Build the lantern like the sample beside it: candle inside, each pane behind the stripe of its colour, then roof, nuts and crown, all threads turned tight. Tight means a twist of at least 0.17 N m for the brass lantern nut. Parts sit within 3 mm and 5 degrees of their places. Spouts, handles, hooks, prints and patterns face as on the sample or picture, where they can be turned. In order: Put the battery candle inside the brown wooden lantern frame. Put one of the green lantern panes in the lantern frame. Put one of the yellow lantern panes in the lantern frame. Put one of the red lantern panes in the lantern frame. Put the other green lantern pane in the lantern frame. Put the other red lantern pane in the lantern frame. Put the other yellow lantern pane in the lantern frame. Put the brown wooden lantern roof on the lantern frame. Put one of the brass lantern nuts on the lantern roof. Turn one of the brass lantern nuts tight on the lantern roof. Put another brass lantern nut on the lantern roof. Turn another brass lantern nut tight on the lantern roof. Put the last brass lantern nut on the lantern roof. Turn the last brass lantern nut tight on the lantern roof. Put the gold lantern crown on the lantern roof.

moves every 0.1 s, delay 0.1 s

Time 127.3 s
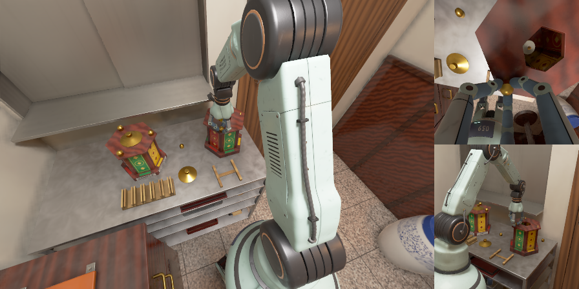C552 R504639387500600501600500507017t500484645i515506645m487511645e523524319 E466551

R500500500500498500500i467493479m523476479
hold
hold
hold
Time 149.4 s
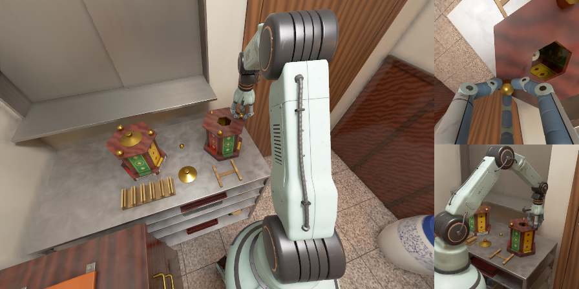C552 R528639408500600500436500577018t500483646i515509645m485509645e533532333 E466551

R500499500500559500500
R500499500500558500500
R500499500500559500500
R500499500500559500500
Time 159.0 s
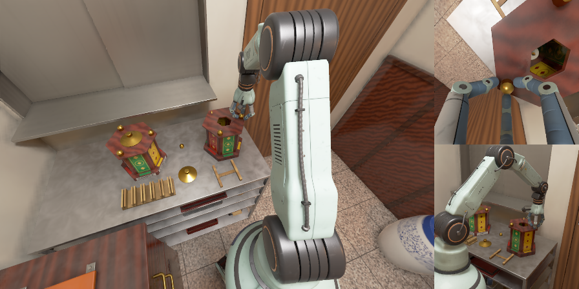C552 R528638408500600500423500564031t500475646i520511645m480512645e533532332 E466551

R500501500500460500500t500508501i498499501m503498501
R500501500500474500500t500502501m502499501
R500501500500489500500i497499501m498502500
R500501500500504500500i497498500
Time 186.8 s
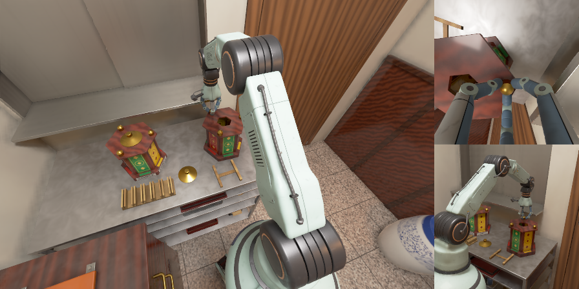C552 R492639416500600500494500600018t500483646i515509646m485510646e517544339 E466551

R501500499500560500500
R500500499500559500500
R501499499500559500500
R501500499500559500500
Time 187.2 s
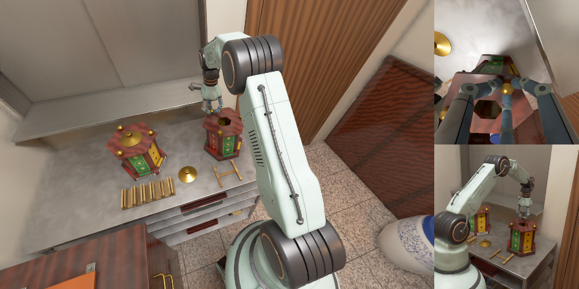C552 R492639416500600500566500575018t500483646i515509646m486509646e517544339 E466551

R501500499500558500500
R501499499500559499500
R500500499499560499500
R500500499500558500500
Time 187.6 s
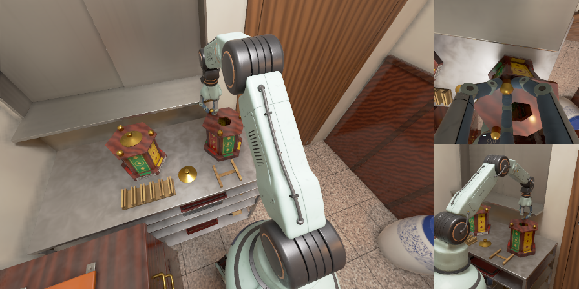C552 R492639416500600500599500485018t500483647i515508646m486509646e517544339 E466551

R501499499500557500500t500509496i488496495m510492495
R500499499500549500500t500503499i496499499m503497499
R500500499500534500500t500499500i501501500m499501500
R500499499500507500500t500497500i503502500m498502500
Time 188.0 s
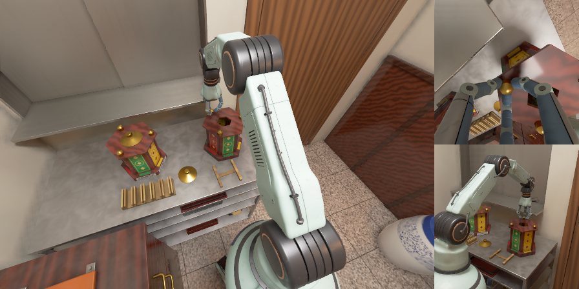C552 R492639416500600500561500420020t500482647i516509646m485509646e517544339 E466551

R500498499500480500500t500496500i504503500m496503500
R500498500500460500500t500491499i508505500m492504500
R500500500500449500500i506504500
R500501500500446500500t500496500
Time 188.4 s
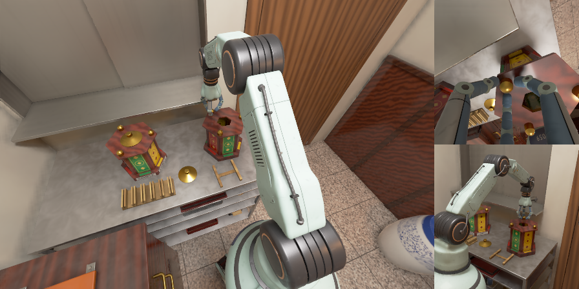C552 R492638416500600500585500447034t500474647i522512646m479513646e517544339 E466551

R500500500500444500500
R500500500500443500500
R500500500500443500500
R500500500500445500500
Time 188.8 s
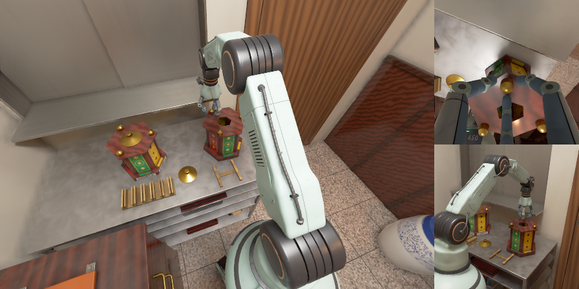C552 R492638416500600500596500527039t500472647i524514646m476514646e517544339 E466551

R500500500500443500500
R500500500500443500500
R500500500499444500500
R500500500499445500500
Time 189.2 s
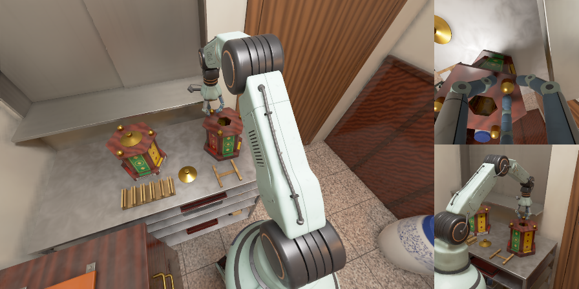C552 R492638416500600500552500585039t500472647i524514646m476514646e517544339 E466551

R500500500500443501500
R500500500500444501500
R500500500500444500500t500501500
R500500500500444500500t500505498i495497498m505497498
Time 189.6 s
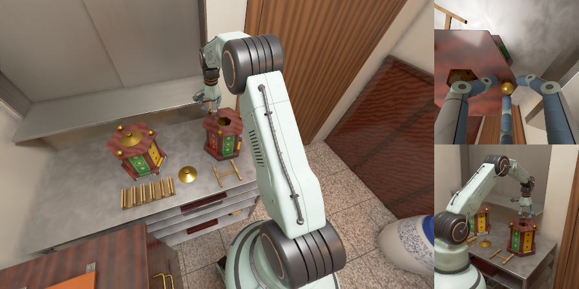C552 R492638416500600500471500596039t500472647i524514646m476514646e517544339 E466551

R500500500500444500500t500503500i497498500m502498500
R500500500500443500500t500503499i496498499m503498499
R500500500500446500500t500503501i498499501m501499501
R500501500500455500500t500504501i497499501m503499501
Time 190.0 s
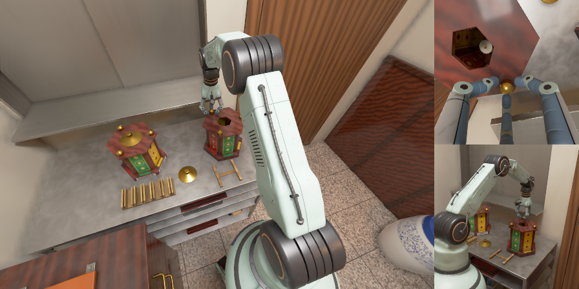C552 R492638416500600500409500542032t500476646i521512646m479512646e517544339 E466551

R500502500500466500500t500504501i498499501m502499501
R500501500500481500500t500505500i496498500m504498500
R500500500500496500500i496497500m504497500
R500500500500512500500t500502499i499499500m501499500
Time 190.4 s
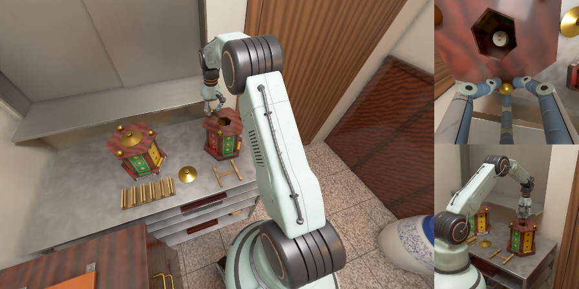C552 R492639416500600500400500491024t500481647i517510647m482511647e517544339 E466551

R500500500500525500500t500505497i496497497m505497497
R500500500500540500500t500507497i494497496m507496496
R500500500500550500500i493497496m507496496
R500500500500553500500t500507497i492497496m507494496
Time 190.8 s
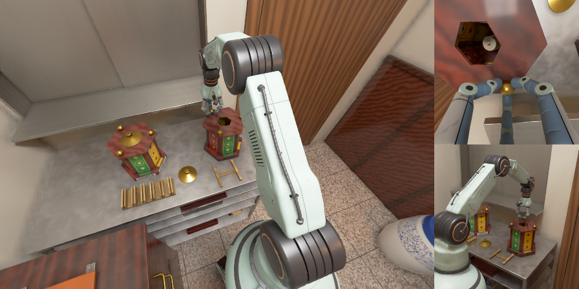C552 R492639416500600500407500536019t500483646i516508645m484510646e517544339 E466551

R500500500500553500500t500508496i490496495m509493495
R500500500500553500500t500509496i488496495m510492494
R500500500500555500500t500510496i487495494m512490494
R500500500500555500500t500511495i485494493m513489492
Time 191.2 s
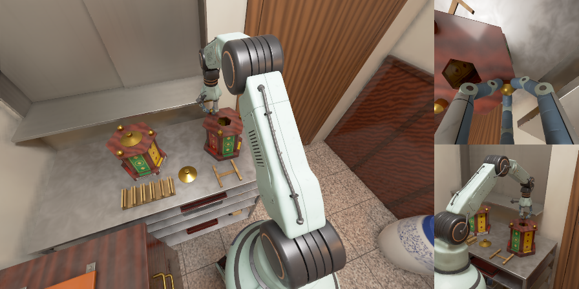C552 R492639416500600500461500592018t500484646i515508645m485510645e517544339 E466551

R500500500500554500500
R501500500500544500500
R501500500500532500500i485495493
R501500500500518500500
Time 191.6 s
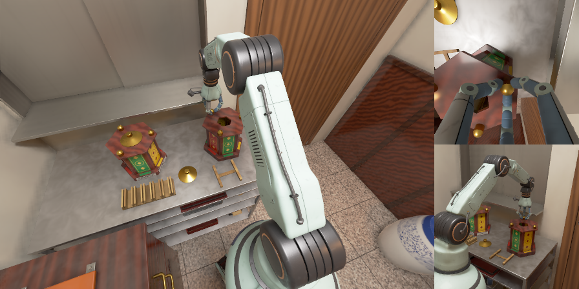C552 R492639416500600500532500595018t500484646i515508645m485510645e517544339 E466551

R501500500500506500500
hold
hold
R501500500500509500500t500517491i477491486m520485486
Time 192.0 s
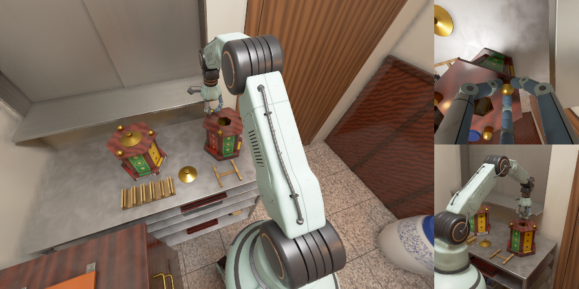C552 R492639416500600500541500591018t500484646i515508645m485510645e517544339 E466551

R502500500500518500500t500522487i472488481m526482480
R502500500500522499500i471488480m526481480
R502500500500524499500
R502500500500525500500
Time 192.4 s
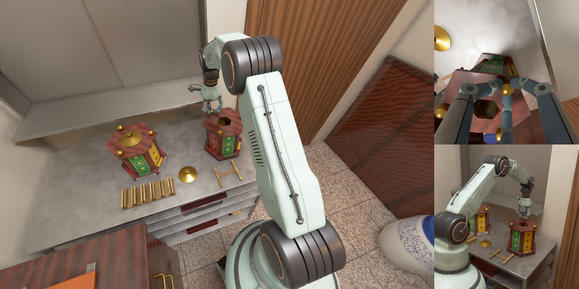C552 R492639416500600500564500577017t500485645i515507645m485510645e517544339 E466551

R502500499500526500500
R502500499500525500500
R502500499500525500500
R502500499500526500500
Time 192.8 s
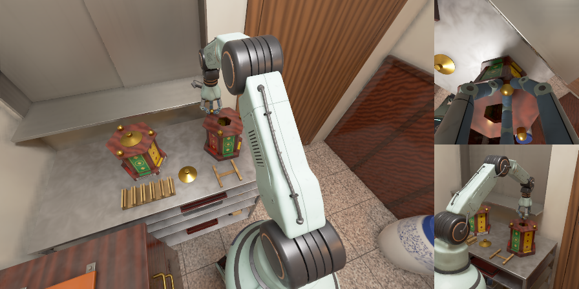C552 R492639416499600500588500548017t500485645i515507645m485510645e517544339 E466551

R502500499500526499500
R501500499500525499500i471490481
R501500499500525500500
R501500499500525500500
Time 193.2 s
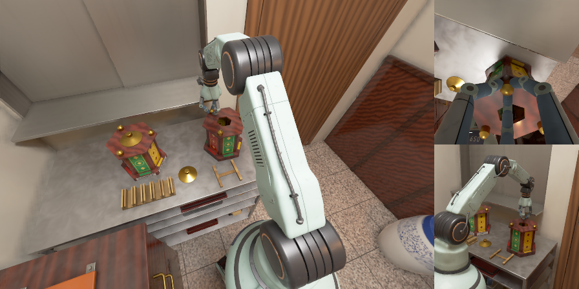C552 R492639417500600500599500511017t500485645i515506645m486511645e517544339 E466551

R501500499500524500500i469492480m524479480
R501500499500518500500
R501500499500512500500
R500500500500498500500t501522487i468494480m523477480
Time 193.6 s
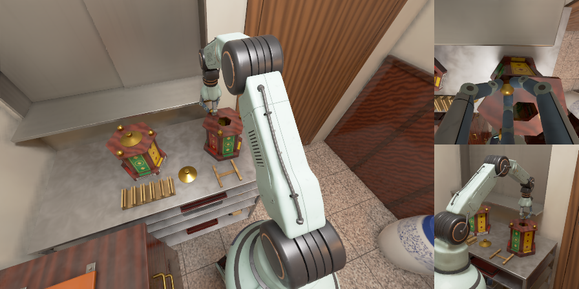C552 R492639417500600500598501480017t500485645i516505645m487511645e517544339 E466551

R500500500500494500500
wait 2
Rt501521488i468495481m523477480
R500500499500501500500
R500500499500504500500
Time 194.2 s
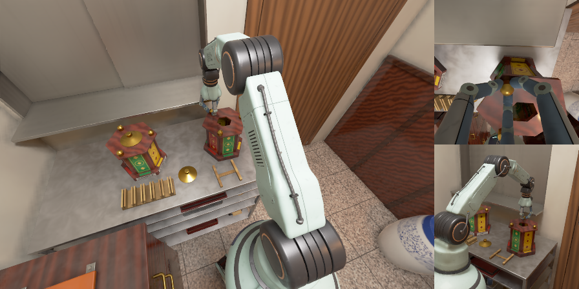C552 R492639417499600500599501484016t500485645i515506645m486511645e517544339 E466551

R500500499499507500500
R500500499499506499500t501521487i467496480m522476479
hold
hold
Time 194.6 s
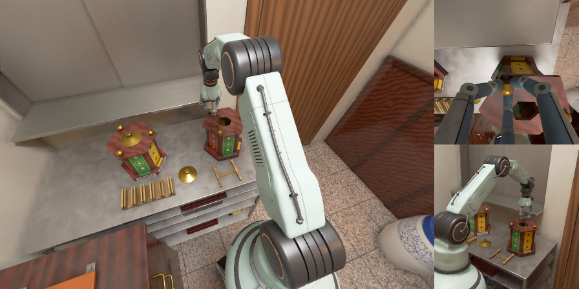C552 R492639417500600500597500478016t500485645i515506645m486511645e516545339 E466551

R500499499500497500500t501517491i472495484m520480484
R500499499500493500500t500507497i489498496m508492496
R500499499500495500500t500499500i501500500m499500500
R500497499t500497500i502501500m498501500
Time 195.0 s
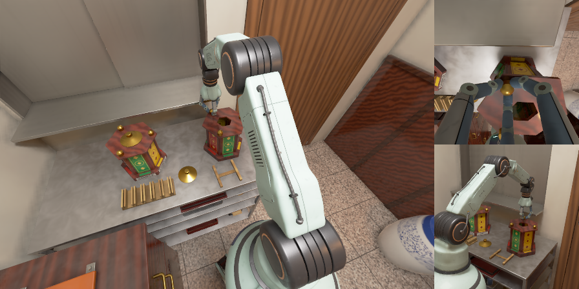C552 R492639417500600500599500484018t500484646i516506645m486511646e516545340 E466551

R500488499t500496500i503502500m496502500
R499477498t500491500i506506500m492504500
R495470490t500491501i506507501m492502501
R490470479500501500500i504505501
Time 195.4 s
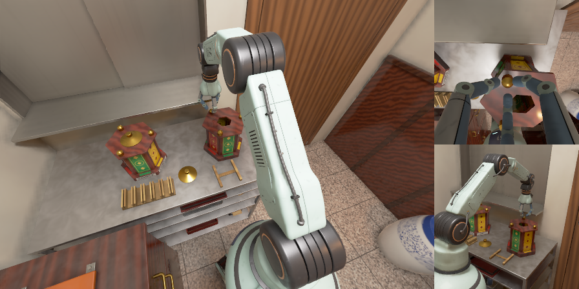C552 R491633416500600500599500484032t500476646i521510646m480514646e517542338 E466551

R484485467500502500500
R480505458500503500500
R478516454499503500500
R478519454499503500500
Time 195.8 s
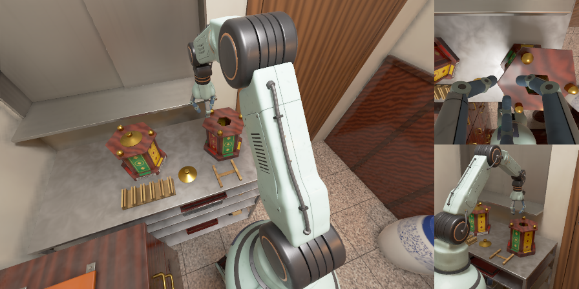C552 R484629400500600501598500481039t500472647i524514646m476514646e515532328 E466551

R478521455500502500500
R478521456500502500500
R478521455499503500500
R479521455499503501500
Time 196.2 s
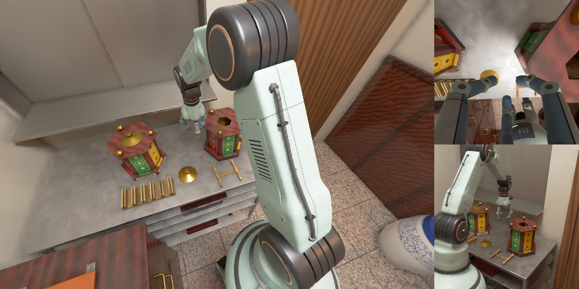C552 R474638380500600500597500477039t500472647i524514646m476514646e512527319 E466551

R480524457500503501500
R481528460
R484533467499502500500
R487538474499502500500
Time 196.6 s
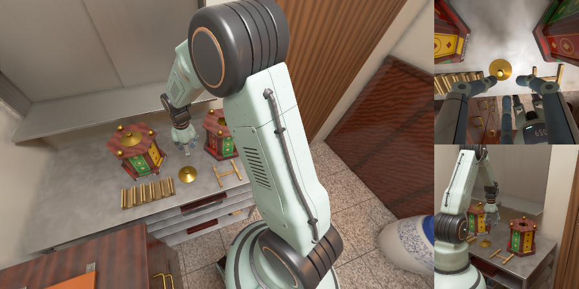C552 R466650362500600500596500473039t500472647i524514646m476514646e506525314 E466551

R491542483
R495541490
R497535495
R499524498
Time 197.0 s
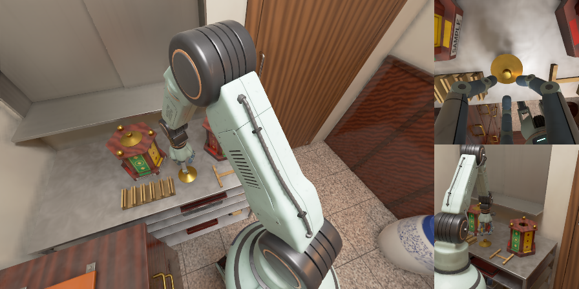C552 R463667355500600500596500472039t500472647i524514646m476514646e498533317 E466551

R500513500
R500504500
hold
hold
R502508501t500502499i497499499m503498499
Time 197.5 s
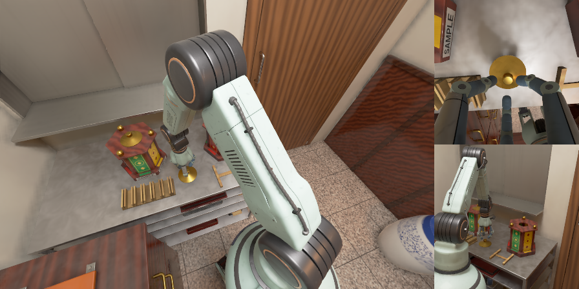C552 R462672355500600500596500472039t500472647i524514646m476514646e495537320 E466551

R503515501t500506498i493496497m507496497
R502517501t500510500i491495500m508495500
R500515501501501500500i494497501
R500509500t500503499i495497499m505497499
